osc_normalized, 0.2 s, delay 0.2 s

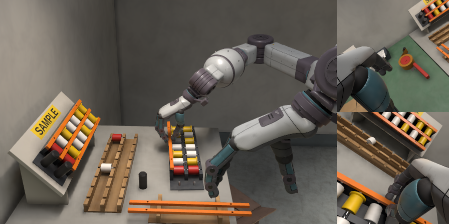R 698 -262 65, 4 1 -100, 100 5 4, 7, tips 22 44 153, 34 71 154, 9 71 154. L 520 398 335, 0 0 -100, -100 0 0, 119, tips 22 14 152, 30 -130 154, 6 -130 154. Base. Camera 654 929 726, 4 -91 -42, -100 -4 0

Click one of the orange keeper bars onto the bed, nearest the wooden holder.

[-0.008, 0.000, -0.011, 0.000, 0.000, 0.000, 1.00, 0.000, 0.000, 0.000, 0.000, 0.000, 0.000, 0.000, 0.000, 0.000, 0.000, 0.000, 0.000, 0.000, 0.000, 0.000, -1.00, 0.000, 0.000, 0.000, 0.000, 0.000, 0.000, 0.000, 0.000, 0.000, 0.000, 0.000, 0.000]
